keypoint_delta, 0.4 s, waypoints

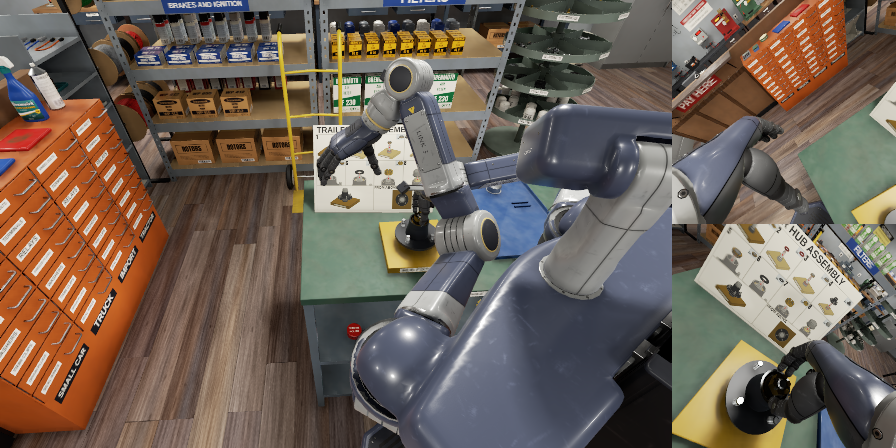R 234 669 741, 0 100 0, -4 0 100, 40, tips 16 19 124, 24 74 126, 6 74 125, -10 40 63, -22 39 58. L 25 438 630, 8 99 7, 100 -8 -2, 96, tips 15 12 123, 21 -106 124, 4 -106 125, -13 -107 122, -28 -104 102. Base. Camera 813, -1 69 73, 100 2 0

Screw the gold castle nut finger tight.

R501500500536500519464501480t499500500i500501500m500500500r500500503l501499501 L500500500499500500499500500 B500500500
